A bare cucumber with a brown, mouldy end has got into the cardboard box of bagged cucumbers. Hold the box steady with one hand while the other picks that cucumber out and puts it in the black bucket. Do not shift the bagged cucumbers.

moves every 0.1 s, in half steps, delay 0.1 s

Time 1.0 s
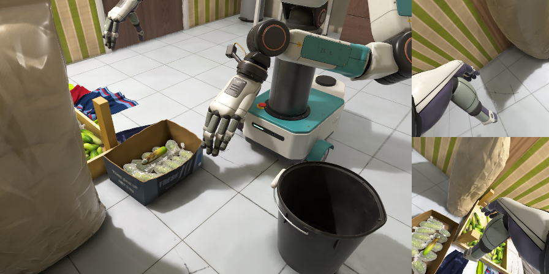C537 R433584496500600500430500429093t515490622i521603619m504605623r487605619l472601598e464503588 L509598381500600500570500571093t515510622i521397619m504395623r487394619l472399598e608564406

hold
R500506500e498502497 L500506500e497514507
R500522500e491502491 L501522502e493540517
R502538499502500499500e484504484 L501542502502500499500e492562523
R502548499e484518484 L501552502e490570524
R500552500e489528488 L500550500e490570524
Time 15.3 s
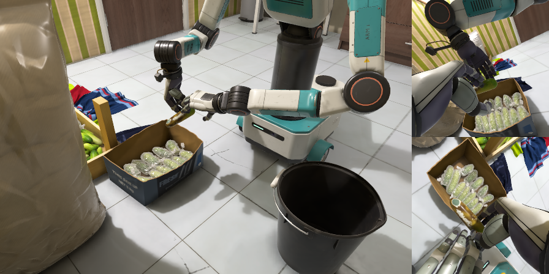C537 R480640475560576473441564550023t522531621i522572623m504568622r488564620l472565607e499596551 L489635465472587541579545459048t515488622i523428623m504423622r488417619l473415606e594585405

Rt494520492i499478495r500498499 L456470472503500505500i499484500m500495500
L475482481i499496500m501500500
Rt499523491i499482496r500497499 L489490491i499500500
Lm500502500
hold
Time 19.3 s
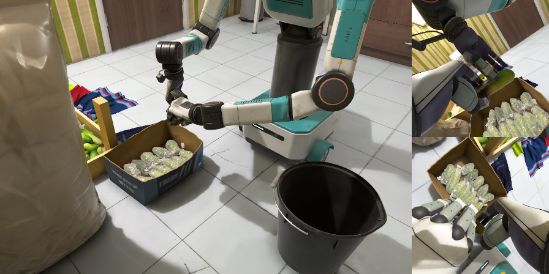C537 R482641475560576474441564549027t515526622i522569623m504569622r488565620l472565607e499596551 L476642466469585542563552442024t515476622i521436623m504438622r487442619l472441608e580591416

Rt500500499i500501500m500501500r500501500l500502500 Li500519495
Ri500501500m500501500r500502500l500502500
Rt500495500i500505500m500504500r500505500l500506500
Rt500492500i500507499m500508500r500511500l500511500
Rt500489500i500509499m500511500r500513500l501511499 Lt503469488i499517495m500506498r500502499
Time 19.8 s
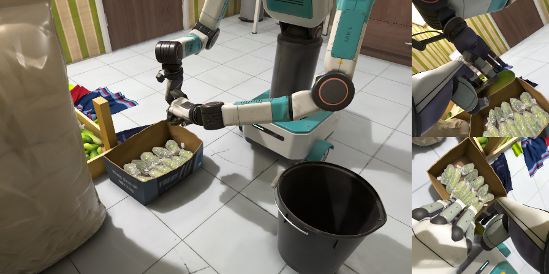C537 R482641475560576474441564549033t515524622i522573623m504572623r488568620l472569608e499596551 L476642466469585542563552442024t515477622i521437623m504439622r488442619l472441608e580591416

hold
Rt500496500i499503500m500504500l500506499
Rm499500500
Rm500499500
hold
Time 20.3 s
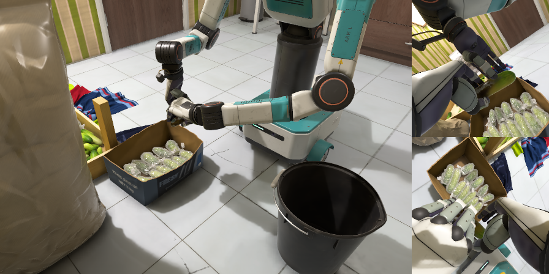C537 R482641475560576474441564549050t515515622i521580623m504581623r488580620l472581607e499596551 L476642466468585542563552442024t514477622i522437623m504439622r487441619l472441608e580591416

R500494503e489494505
R494486509e479490512
R488478514e473484517 Lt505469487m500505498
R488476514e468478520
R488478514501500502500e466478521 L510498493499500498500
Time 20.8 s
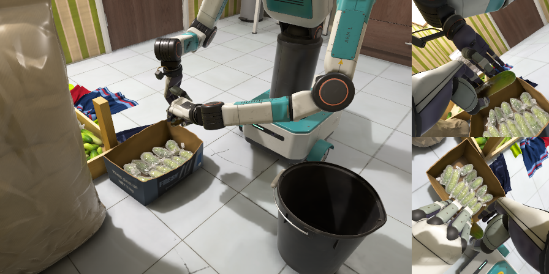C537 R480637477560576474441564549050t515515622i521580623m504581623r488580620l472582606e494593555 L476642466468585542563552442024t514477622i522437623m504439622r487441619l472441608e580591416

R490484514502500503500e471482518 L529496479497500495500
R495494511503498508500e484488511 L549494466493500493500
R498506504504498512500e495494503 L562492456491500491500
R503516500505498514500 L570490451489500488500
R505522497505498514500 L578490448488502486500e559458444
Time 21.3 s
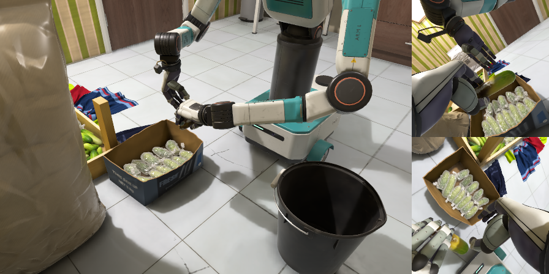C537 R478636479554581477436558550050t515515622i521580623m504581623r488580620l472582606e490590557 L488641457474589536566544440024t514477622i522437623m504439622r487441619l472441608e592585405

R510526493505498514500t500502500i500496500m500497500r500496499l500497501 L580490444489502488500e561456447
R510530490506498515500t500503500i500495500m500495500l500496501 L579490442489500488500
R509530489506498515500 L577490443488500486500
R509530489506498515500t500503500m500497500r500498500 L579490445488500486500
R510532490506498515500t500498500i500501500m500501500 L580492444488500486500
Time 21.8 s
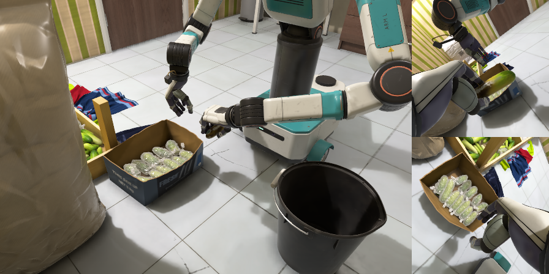C537 R480645477543589482428546552043t515518622i521575623m504576623r488576619l472578607e492593554 L511639441485596525571528435024t514477622i522437623m504439622r487441619l472441608e609573394

R511532492506498515500t501505499i500497500m500499500 L580492444486502488500
R511532492506498515500t500499500i501500500 L579490445488502486500
R510532490504498517500t500499500i501500500m500501500 L579490445488500486500e553446482
R510532490504498517500t501508499i500495500m500497500 L580492444488500486500t506469488m500504499e551444486
R510532490506498515500t500501500i499500500m500500501 L580492444489500488500e550446492
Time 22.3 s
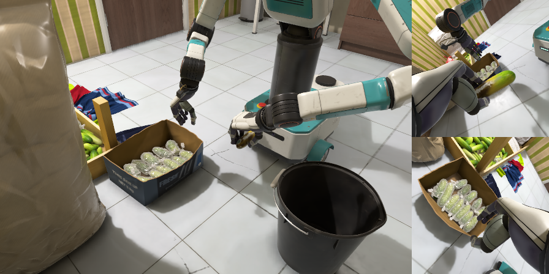C537 R482654475529595488421531552042t515518621i522575623m504576623r488575619l472578607e496596549 L534637425497599513573511432024t514477622i522437623m504439622r488441619l472441608e625558389

R510532490506498515500t500504500i499498500m500499500 L579492445488500489500
R510532490506498515500t499497501i500503500 L579490445486500488500
R510532490506498515500 L580490444488500486500
R510532490506498515500 L579492445488500486500
R510528493505498514500e509506479 L577492446488500486500
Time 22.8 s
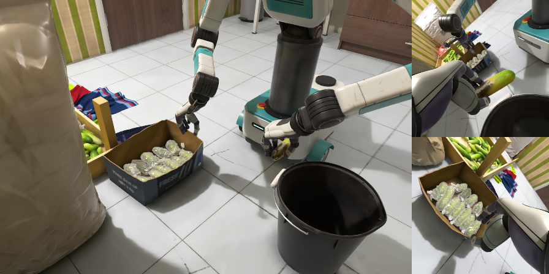C537 R485664472515599495416516552039t515521622i521574623m504575623r488575619l472578607e500599542 L556635408508600501573495432024t516477622i522437623m504439622r488442618l472441608e639544389

R510526493505498514500e508506480 L575492447488502486500
R507524493504498512500e511506480 L570494451489500488500
R507522493502498510500e512506482 L562494456491500491500
R507520495502500510500e510504483 L551494464493500493500
R507518495503500508500 L539496472493500493500t504468488i498518495
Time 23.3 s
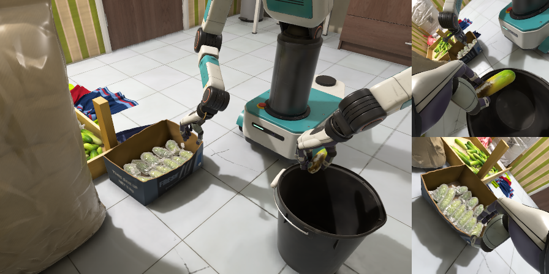C537 R486671471503600499414504551039t515520622i521575623m504575623r488575619l472578607e503600537 L576633394518598491572481433024t516477622i522437623m504439622r488442618l472441608e647533391

R504510495502498506500 L526496482
L511496492498500497500
R500500500500500500500 L503498498
hold
hold
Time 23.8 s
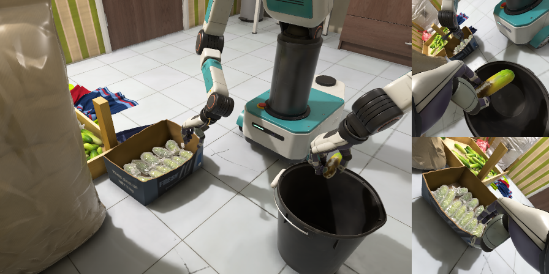C537 R487673470500600500414500550039t515520622i521575623m504575623r488575619l472578607e504600535 L581633391521597488571476434024t516477622i520437623m504439622r488442618l472441608e648531392

R501526502t500501500i500499500m500499500r500499500l500499500
R503552500
R502564499
R500566500t500502500i500499500r500499500l500495500 Lt503468487
R503560500t500505500i500496500m500496500r500496500
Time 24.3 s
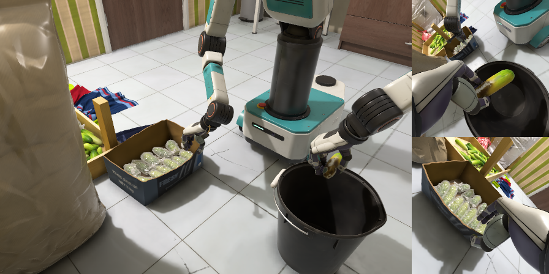C537 R487685470500600500414500550037t515521622i521574623m504574623r488574619l472577607e507602530 L581633391521597488571476434024t515477622i520437623m504439622r488442618l472441608e648531392

R503546500i500495500
R500524500m500496500r500496500
Rt500504499m499500500
Rt500500501m499500500
Rt500502500i500499500r500497500l500497501
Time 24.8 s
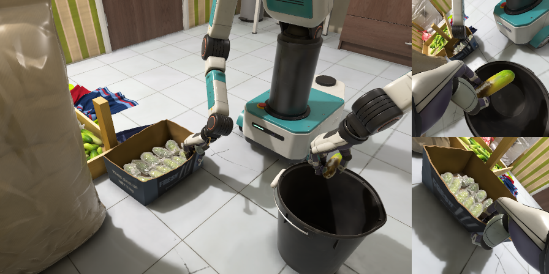C537 R487694470500600500414500550027t515527622i521569623m504570623r488570619l472572607e509602526 L581633391521597488571477434024t515477622i520437623m504439622r488442618l472441608e648531392

Rt500503499i500498500m500499500r500495500l500494501
Rt500502500i500497500m501498500r500498500
Rt500504500i500495500m501496500r500496500l500499500
Ri500495500m500496501r500496500
Rt500504500i500495499m500496500l500499500
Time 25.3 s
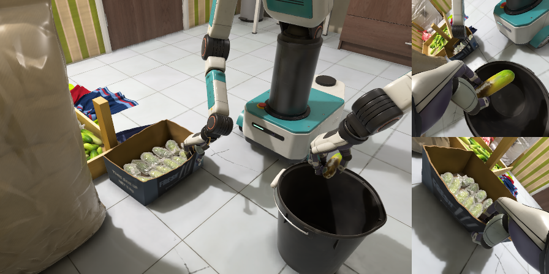C537 R487694470500600500414500551020t515530622i521565623m504567623r488565619l472568608e509602527 L581633391521597488571477434024t515477622i520437623m504439622r488442618l472441608e648531392

Rt500504500i500499500m500495500r500501500l500503500
Rt500504500m500494500
Rt500504500i500501500m500499500r500501500l501500500
Rt500504500l501501500
Rm500500499
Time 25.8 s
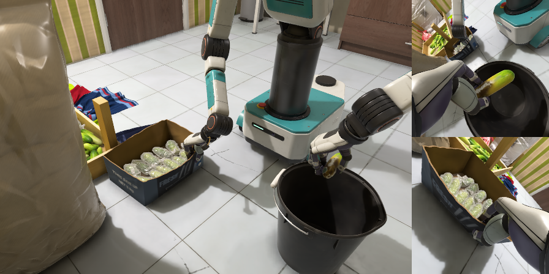C537 R487693470500600500414500550013t515537622i521565623m504566624r488565620l473569608e509602527 L581633391521597488571477434024t515477622i520437623m504439622r488442618l472441608e648531392

Rt500503500 Lt503468487m500503499r501501500
Rt500503500
Rt500503500
Rt499503500l500505500
Rt499503500
Rt500503500
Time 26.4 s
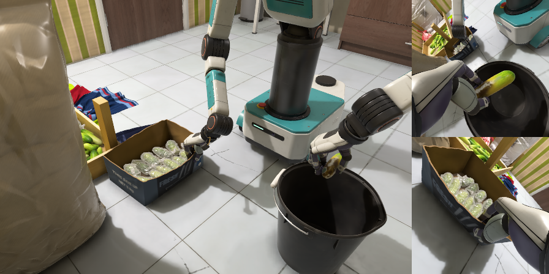C537 R487693470500600500414500550009t515541622i521565623m504566623r488565620l473572608e509602527 L581633391521597488571477434024t514476621i520437623m504439623r488441619l472441608e648531392

Rt500501500i500498500
Rt501502498i500496499m500497499r500499500
hold
Ri500496499
Rr500499500
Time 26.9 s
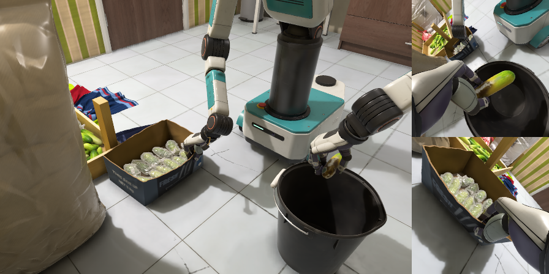C537 R487694470500600500414500550007t515543621i521564623m504565623r488565620l473575608e509602527 L581633391521597488571477434024t514476621i520437623m504439623r488441619l472441608e648531392

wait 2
Rr500499500 L504522495
L508550490499500496500
Rt500502500r500498499 L509572489
L509584489499500496500
L507594493498500497500
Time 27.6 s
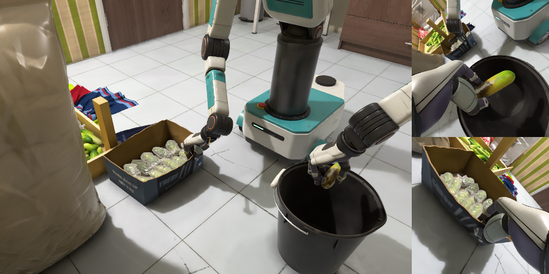C537 R487694470500600500414500550007t515542621i521563623m504565623r488564620l473575608e509602527 L582645389524596488571475434024t514476621i520437623m504439623r488441619l472441608e643541391

Rr500499500 L505600497e461564500
Rr501500500 L502600499499500498500
Rr501500500 L499600498t505468487m501503499r500503499
Rr500499500 L501602502
L500600500
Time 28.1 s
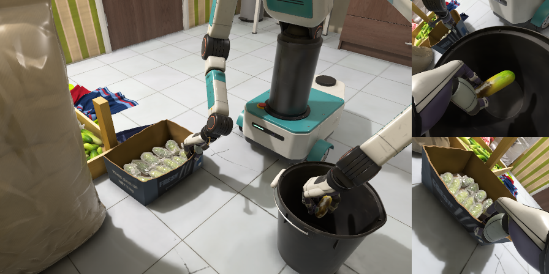C537 R487694470500600500414500550006t515543621i521563623m504565623r488565619l473575608e509602526 L583674388525596488570473434024t514476621i520437623m504439623r488441619l472441608e631561394

L498596501
L498588501
L500578500e446560531
L502566499
L499550498
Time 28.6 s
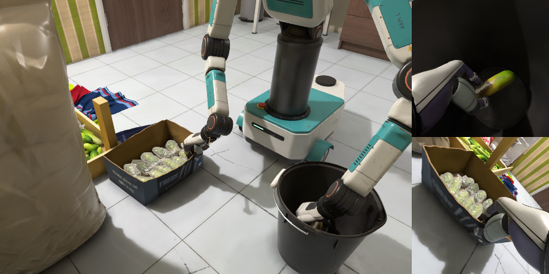C537 R487694470500600500414500550006t515543621i521563623m504565623r488564620l473575608e509602527 L583699388525596488570473434024t514476621i520437623m504439623r488441619l472441608e616580403

L500540500
L500532500
L500526500t504476493i500513497m500502500r500502499
Rr500498499 L500514500t501491498i500504499m500501500r500501500
L500502500t500501500i500499500m500499500r500499500
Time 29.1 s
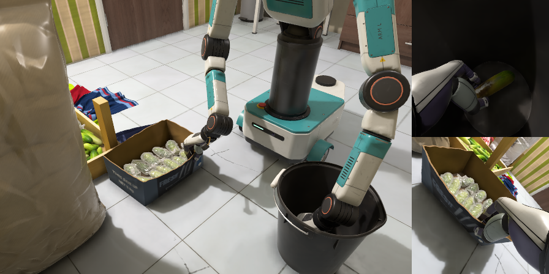C537 R487694470500600500414500550006t515543621i521563623m504565623r488564620l473575608e509602527 L583709388525596488570473434024t514477622i520437623m504439623r488442619l472441608e606587409

Ll500499500
Rr500499500 Lm500499500r500498500l500498500
Rr501500500 Lt500500499i499500500m500498500
Lt500502499i500497500m500497500r500496500l500497500
Rr500499500 Lt501504500i500493500m500491500r500491500l500493500
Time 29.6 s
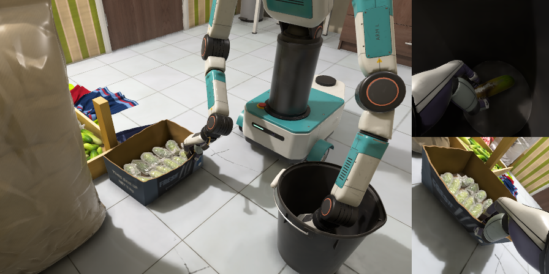C537 R487694470500600500414500550006t515543621i521563623m504565623r488564619l473575608e509602527 L583709388525596488570473434030t514480622i519434623m504437623r488439619l472439608e606587409

Lt501506500i501488499m500488500r500486500l500489500
Li501488499m500488500l500486499
Lt501502501i501493500r500490500l500488499
Lt500499501l500491499
Li501501501
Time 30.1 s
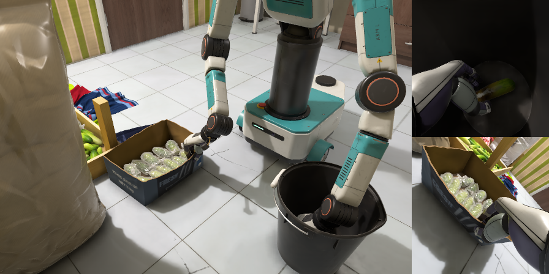C537 R487694470500600500414500550006t515543621i521563623m504565623r487564620l473575608e509602527 L583709388525596488570473434049t515485622i520421623m504423623r488424619l473423607e606587409

Lt500498500
Rr500498499 Li500501500
hold
Rt499501499
Rt500501500i500497500r500499500 L500496500
Ri500499500m500499500r500499500 L499476498
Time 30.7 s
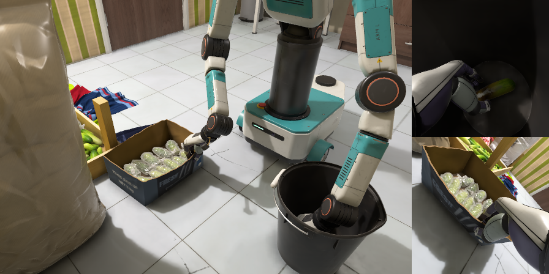C537 R487694470500600500414500550006t515543621i521563623m504565623r487564619l473575608e509602527 L583709388525596488570473434047t515483622i521422623m504422623r488422619l472420607e607587409

Rt501500500i500501500m500501500r500501500 L500450497
Rt500499500l500501500 L502426499
Ri500503500m500501500r500501500l500502500 L501412502e571424448
Rt500498500i500504500m500501500r500501500 L501404502
R500496500t500496500m500503500r500503500l500504499 L500400503
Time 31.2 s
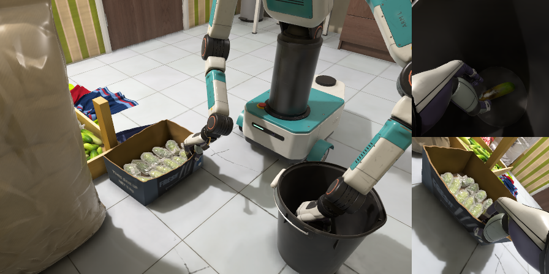C537 R487694470500600500414500550010t515542621i521566623m504567623r487566619l473576607e509602526 L583688388525596487570472434047t515483622i521422623m504422623r488422619l472420607e625569397

R500474500t500490500i500506499m500507499r500506500l500506499e488498514 L498398501
R498450501t500484501i500508500m500509500r500509500l500508498e481496525 L499398498i500499500m500499500r500499500l500499500
R500430503t500486501m500506500r500506500e483494534 L499396498t500504500i500496500m500496500r500495500l500496499
R503418505t500493500i499500500m500499500r500499500l500501500e484494540 L500398500t500507500i500492500m500492500r500492500l500493498
R508412514t500495500i500501500m500500499r500501500l500501500e487494544 L500398500t500510500i500490500m500490500r500489500l500492498
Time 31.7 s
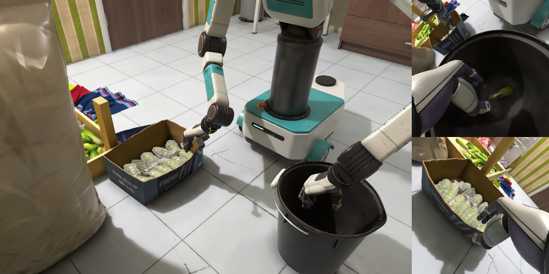C537 R488681470500600500414500550033t515527622i521575623m504575623r487574620l473584606e506601532 L583663388525596487570473434050t515485622i521420623m504420623r488419619l473418606e636552391

R513414522t500493500i500504500m500504500r500504500l500504499e489492544 L500398500t500512500i500489499m500489500r500490500l500492497
R514422524t500490500i500509500m500508500r500509500l500508498e492492537 L501400504t500512500i500489498m500489500r500491500l500492497
R516434523t500489500i500511500m500510500r500511500l500508497e495494531 L500408507t500512500i500489498m500488500r500492500l500492497
R512448521t500488500i500511500m500511500r500511500l500508497e494496523 L501418509t500512500i500490498m500488500r500489500l500493497
R510460515t500488500i500511499m500512500r500511500l500507497 L502430510t500510500i500491498m500490500r500491501l499493496
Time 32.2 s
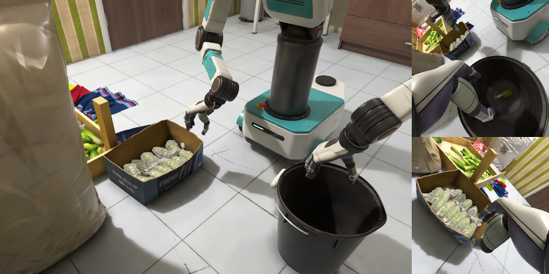C537 R492659476500600500414500550056t515514622i521585623m504584623r487584620l473592603e503599544 L584633390525596487570473434088t515504622i521402621m504401623r488403619l473404602e648531392

R505478507t500488500i500511498m500512500r500511500l500507497 L504444512l499494497
R501492502t500488500i500511498m500512500r500509500l499507496 L501456509
Rt500488500i500511497m500511500r500512500 L499476506r500497499
Rt500488500i500509497m500510500r500512500 Lr500497499
Rt500491500i500505498 L500500500
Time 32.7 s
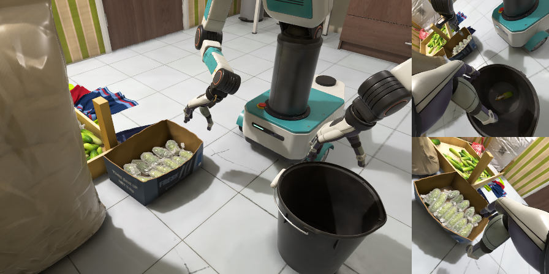C537 R492656477500600500414500550091t515496622i521601620m504602623r487602620l472601599e503599545 L584624392525596488570473434093t515510622i521396619m504395623r488395619l472399599e651525393

R500500500
hold
hold
hold
hold
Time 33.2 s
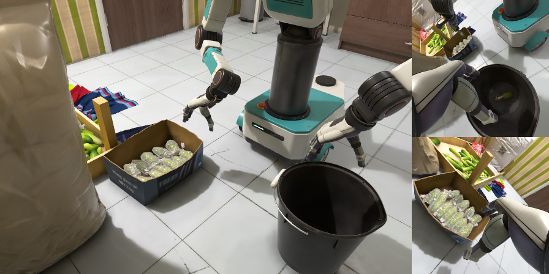C537 R492656477500600500414500550093t515490622i521603619m504605623r487606620l472601598e503599545 L584624392525596488570473434093t515510622i521396619m504395623r488394619l472399599e651525393

hold
hold
hold
hold
hold
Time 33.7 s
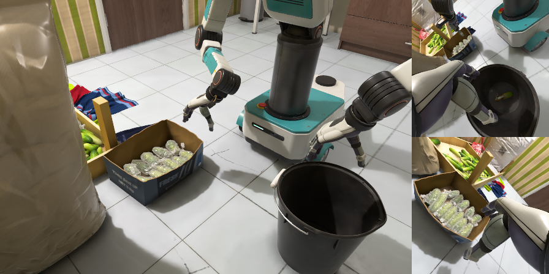C537 R492656477500600500414500550093t515490622i521603619m504605623r487606620l472601598e503599545 L584624392525596488570473434093t515510622i521396619m504395623r488394619l472399599e651525393

done
